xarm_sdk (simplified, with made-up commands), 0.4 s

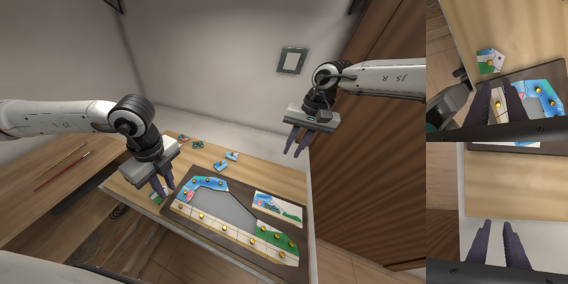R 565 -166 96, 0 0 -100, 27 96 0, 24. L 332 209 68, 1 -1 -100, 95 -33 1, 24. Base. Camera 151 21 461, 72 18 -67, 24 -97 0
right.set_servo_cartesian([564.6, -165.7, 95.8, 179.9, -0.2, 164.5])
right.set_gripper_position(157)
left.set_servo_cartesian([332.1, 209.0, 68.1, 179.4, 0.4, 71.0])
left.set_gripper_position(157)
base.move(0.0, 0.0, 0.0)

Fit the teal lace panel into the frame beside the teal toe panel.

right.set_servo_cartesian([564.7, -165.9, 95.1, 179.9, -0.2, 164.5])
left.set_servo_cartesian([336.5, 248.4, 57.1, 179.8, -0.2, 71.0])
